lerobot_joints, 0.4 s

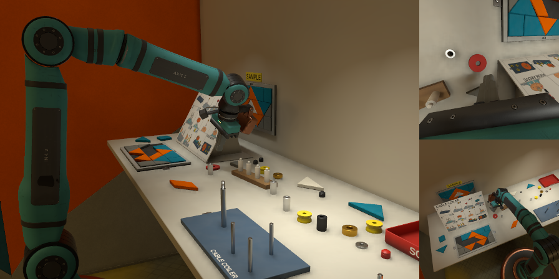R joints 18 1 110 25 75 -17, 631 -93 74, 6 40 -91, 15 90 41, 0. Camera -245 -1051 389, 64 74 -22, 75 -66 -3
{"j1.pos": 18.2, "j2.pos": 0.9, "j3.pos": 110.0, "j4.pos": 24.8, "j5.pos": 74.6, "j6.pos": -16.5, "grip.pos": 0}

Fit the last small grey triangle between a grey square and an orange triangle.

{"j1.pos": 17.9, "j2.pos": 7.3, "j3.pos": 105.4, "j4.pos": 25.1, "j5.pos": 72.5, "j6.pos": -17.1, "grip.pos": 1}
